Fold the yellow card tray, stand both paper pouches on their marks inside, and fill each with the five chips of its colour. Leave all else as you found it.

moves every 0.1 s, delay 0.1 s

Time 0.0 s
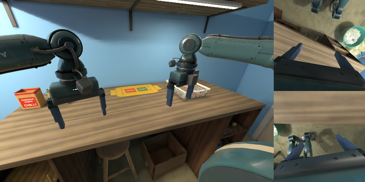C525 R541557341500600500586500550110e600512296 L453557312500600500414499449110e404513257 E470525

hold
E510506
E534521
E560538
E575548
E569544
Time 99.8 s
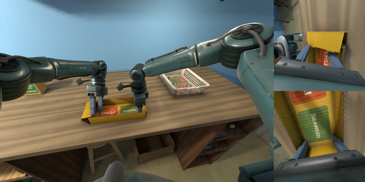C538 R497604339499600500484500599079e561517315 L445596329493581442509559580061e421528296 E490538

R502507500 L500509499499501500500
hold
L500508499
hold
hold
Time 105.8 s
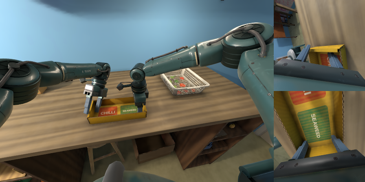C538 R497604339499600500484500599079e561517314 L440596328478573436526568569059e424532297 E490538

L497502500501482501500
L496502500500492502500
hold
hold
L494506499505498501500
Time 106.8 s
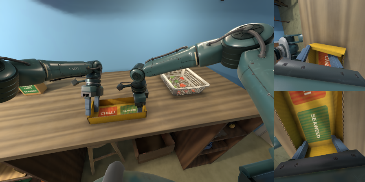C538 R497604339499600500484500599079e561517315 L441596327495581442511559580060e415529294 E490538

L494520498
hold
hold
R502515500 L494519498
R502512500 L495514499501500502500
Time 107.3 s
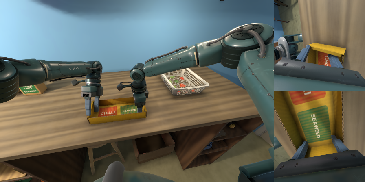C538 R497604339499600500484500599079e561517315 L441596327495581442510558581061e415529294 E490538

R502508500 L496509499498501502500
R502507500
L495507500
hold
hold
R502505500500501499460 L499503502498506502469
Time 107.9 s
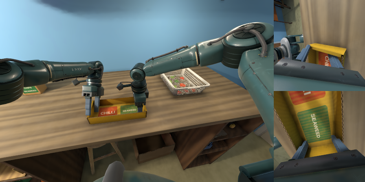C538 R497603339499600500485500599079e561517314 L441596327494579439510561578061e417530294 E490538

R501499500500501499460 L501496504496512502500
R500480502501499499460e501486495 L497480511502513500500
R498458504502497500462e502478492 L490464516509513496500
R494450508505491499500e500476491 L484457522515515492500
R491455515508485498500e494480492 L481463528519518490500
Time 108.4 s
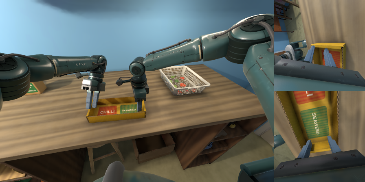C538 R497595339500600501483499599050e562512312 L440587330483580442525560576030e421526294 E490538

R487461523511479497500e489484494 L479467533522521489500
R484464528514474496500e487487495 L477470535523523489500
R482468531515472495500e484490496 L476474538523524491500
R481473533516472494500e483494498 L475481540523525494500
R480480537516472492500e479498500 L473488542524525499500
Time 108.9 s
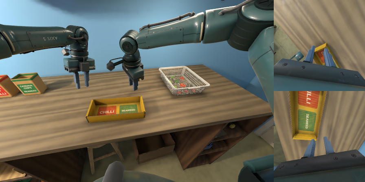C538 R490573352501597523445482581030e556504309 L428569348486598484564521574030e409512287 E490538

R478485539516473490500e474501501 L472493544525525502500
R477491541516474487500e470506502 L471497545525524504500
R476496543516475485500e468511503 L470499546525524506500
R475499543516475485500e468513503 L471499546525525506500
R475499544517475485500e470515502 L472499545525525506500
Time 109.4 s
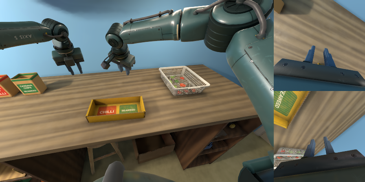C538 R479565371502588548412479542030e542505309 L414565369486594530590499544030e398513280 E490538

R474498544517474485500e471518501 L473498545525524506500
R475498540515476486500 L475498541524522505500
R485499525510485491500 L484499525515514503500
R495501509 L494501509
hold
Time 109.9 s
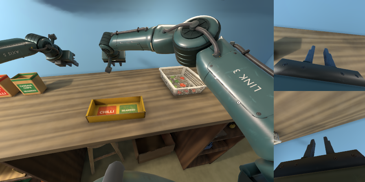C538 R465564393496570571400501494030e528514310 L400564392500570571600500500030e390523278 E490538

hold
R500501500
hold
L500501498
hold
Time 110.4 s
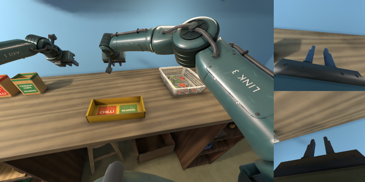C538 R465564393496570572400500494030e528514310 L400564393501570572600500499030e390524279 E490538

L499500499
hold
hold
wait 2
B500503501
B501507501
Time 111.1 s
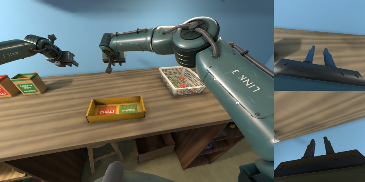C538 R465564393496570572400500494030e528514310 L400564392501570572600500499030e390524278 E490538

B501510502
B502513502
B502516503
B502519504
B502522504
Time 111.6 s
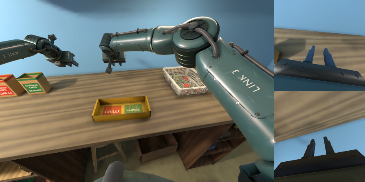C538 R465564393496570572400500494030e529514310 L400564392501570571600500499030e391524278 E490538

B503525504
B503527505
B504529506
B504531506
B504533506
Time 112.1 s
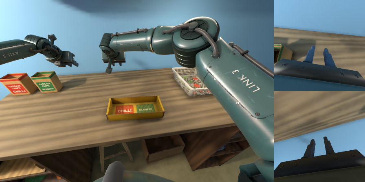C538 R465564393496570572400500494030e530514310 L400564392501570572600500499030e391524279 E490538

B504535507
B504537507
B504538507
B504538507
B505538507
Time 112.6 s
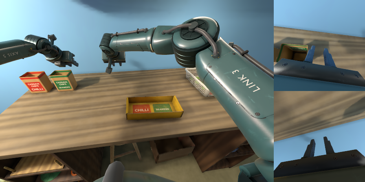C538 R465564393496570572400500494030e528514310 L400564392501570572600500499030e390524278 E490538

B505539507
B505539507
B504539508
B504538508
B504538507
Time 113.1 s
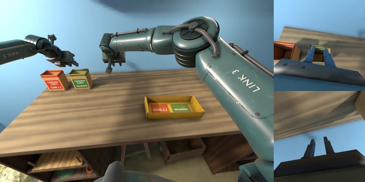C538 R465564393496570572400500494030e530514310 L400564392501570571600500499030e392524279 E490538

B504536506
B504535506
B504533506
B504531506
B504529506
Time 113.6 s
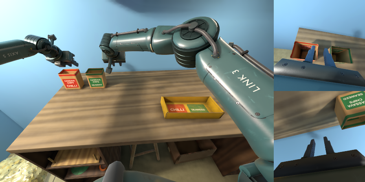C538 R465564393496570572400500494030e530514310 L400564392501570572600500499030e392524279 E490538

B503527505
B503524505
B502521504
B502518503
B502516503
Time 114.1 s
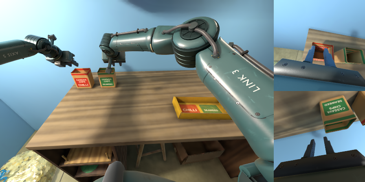C538 R465564393496570572400500494030e529514310 L400564392501570571600500499030e391524278 E490538

B502513503
B501509502
B500506501
hold
hold
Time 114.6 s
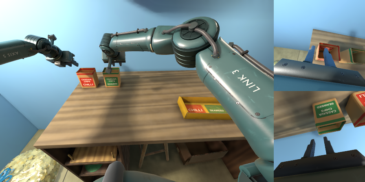C538 R465564393496570572400500494030e528514310 L400564392501570572600500499030e390524278 E490538

hold
R503513507500501500500 L500513503500497500500
R504526513 L500526507500495500500
R502530515500501500500 L500530510500496500500
R501525513 L500526510
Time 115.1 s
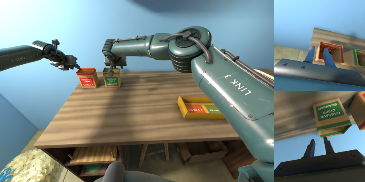C538 R466572397497570571400500495030e527519311 L400571394498570571600500504030e391526280 E490538

R499522510 L499522510501499500500
R500520510 L499520510
R500512506 L500513506
R500504502
R500499500
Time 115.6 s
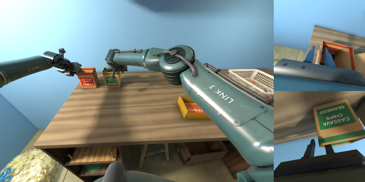C538 R466581401497570572400500495030e523529312 L399581398497569572600500505030e395533284 E490538

hold
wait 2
L500499500
L500498501
hold
hold
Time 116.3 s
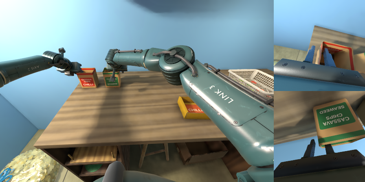C538 R466581402497570572400500495030e523529312 L399580398497569572600500505030e395533284 E490538

hold
R500500500500500500470 L500500500500500500470
hold
hold
hold
hold
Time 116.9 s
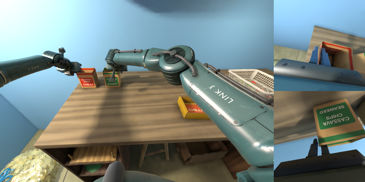C538 R466581402497570572400500495008e523529312 L399580398497569572600500505006e396533285 E490538

hold
hold
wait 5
R500484499 L500486500
R501468497500501500500 L501471499
R506460490500503501500 L506463494499502500500
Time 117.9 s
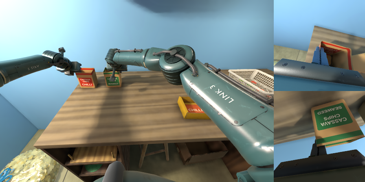C538 R466581401497570572400500495002e523528312 L399580398497570572600500505002e396532284 E490538

R511462481499505501500 L513464490499505501500
R517465471498508500500 L521466484499508501500
R522470462498510500500 L527469479499510500500
R526478457498511500500 L533475475499511500500
R528485454498512500500 L537482472498512500500
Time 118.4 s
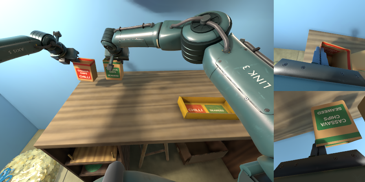C538 R473559390504570571400499506002e534510310 L408559392504570571600501494002e392522279 E490538

R529491452499511499500e524470487 L539489470499511500500e490486485
R529496451500510499500e523472485 L540494470500511500500
R529500450500510499500 L541497469500510500500
R530502450499511499500 L542500469500510499500
R530502450499510500500 L542501469500510499500
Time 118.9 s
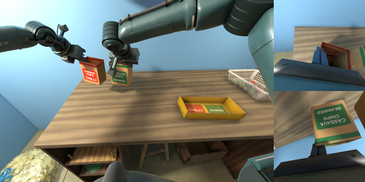C538 R489554364517570569403500525002e549495303 L429553376517571568597501475002e386515271 E490538

R530502450500510500500e517483485 L541501469500509499500
R530502450500510499500e513483484 L542499469501509500500
R529501450500510499500e512485485 L542500468501510500500
R529501449500510499500e512487485 L542501468500510500500
R528501453500510499500e510489486 L538500471500509500500
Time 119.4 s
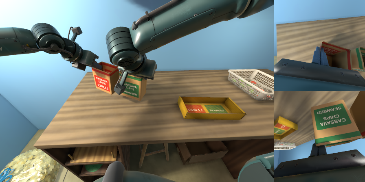C538 R505554337529570566409499541002e558486295 L452554359530570565591501458002e385512268 E490538

R518501471 L524500482
R506501490 L508500494500502499500
R500502499499501500500
hold
hold
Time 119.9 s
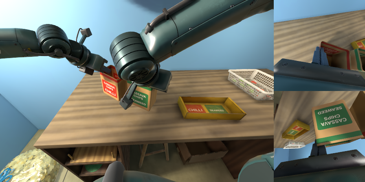C538 R512554324535569563413500549002e561483291 L463553351535570563587500451002e386510268 E490538

hold
hold
hold
B500499500
B499494500
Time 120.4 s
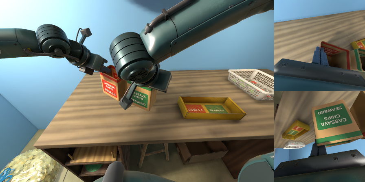C538 R512554324535569563413500549002e561483291 L463553351535569563587500451002e386510269 E490538

B498488500
B496481500
B495475500
B495471500
B495468500
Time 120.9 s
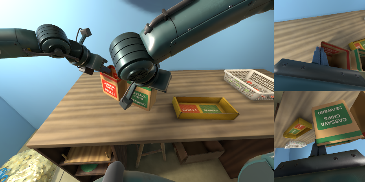C538 R512554324535569563413500549002e560483291 L463553351536569563587500451002e384510269 E490538

B494466500
B494466500
B494467500
B494469501
B495472501
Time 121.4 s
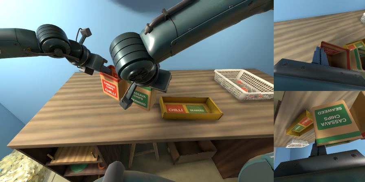C538 R512554324535569563413500549002e559483291 L463553351535570563587500451002e384510269 E490538

B496476500
B497481500
B498488500
B499494500
hold
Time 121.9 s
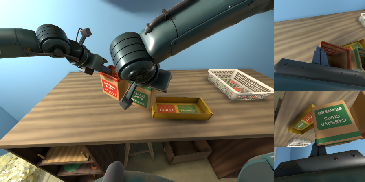C538 R512554324535569563413500549002e561483291 L463553351535570563587500451002e385510269 E490538

B499497502
B497494505
B495490507
B494487509
B493484511
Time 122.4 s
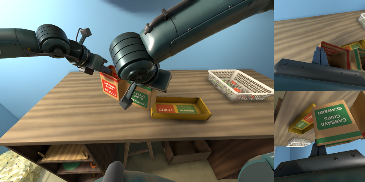C538 R512554324535569563413500549002e561483291 L463553351535569563587500451002e385510269 E490538

B492481513
B490478515
B489475517
B489473518
B488471520
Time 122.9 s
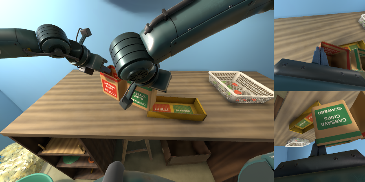C538 R512554324535569563413500549002e560483291 L463553351535569563587500451002e385510270 E490538

B487469521
B486467523
B485466524
B485464525
B484463526
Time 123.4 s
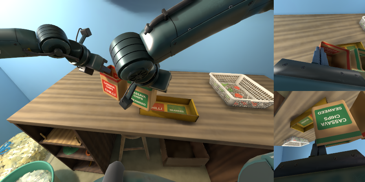C538 R512554324535569563413500549002e560483291 L463553351536569563587500451002e384510270 E490538

B484462526
B483461527
B483460527
B483460527
B484460527
